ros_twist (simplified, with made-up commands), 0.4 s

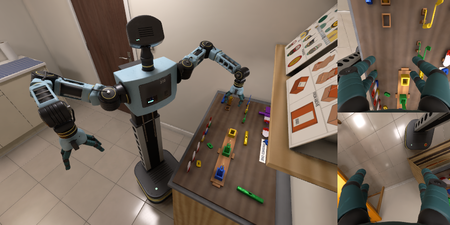R 223 -430 1196, 0 0 -100, 0 100 0, 112, tips 19 -66 131, 19 66 131, -19 66 131, -19 -66 131. L 279 522 1036, -1 -1 -100, 91 42 -1, 75, tips 19 46 131, 19 -46 131, -19 -45 131, -19 45 131. Base. Camera 725 -353 1725, -62 43 -66, 60 80 -3

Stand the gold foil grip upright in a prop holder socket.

right_twist: {linear: {x: -0.001, y: 0.000, z: 0.000}, angular: {x: 0.00, y: 0.00, z: 0.00}}
right_gripper: {position: 0.112}
right_thumb: {thumb_x: 0.000, thumb_y: 0.000, thumb_z: 0.000}
right_index: {index_x: 0.000, index_y: 0.000, index_z: 0.000}
right_middle: {middle_x: 0.000, middle_y: 0.000, middle_z: 0.000}
right_ring: {ring_x: 0.000, ring_y: 0.000, ring_z: 0.000}
left_twist: {linear: {x: -0.137, y: 0.193, z: -0.018}, angular: {x: 0.00, y: 0.00, z: 0.00}}
left_gripper: {position: 0.076}
left_thumb: {thumb_x: 0.000, thumb_y: 0.000, thumb_z: 0.000}
left_index: {index_x: 0.000, index_y: 0.000, index_z: 0.000}
left_middle: {middle_x: 0.000, middle_y: 0.000, middle_z: 0.000}
left_ring: {ring_x: 0.000, ring_y: 0.000, ring_z: 0.000}
cmd_vel: {linear: {x: 0.000, y: 0.000}, angular: {z: 0.000}}
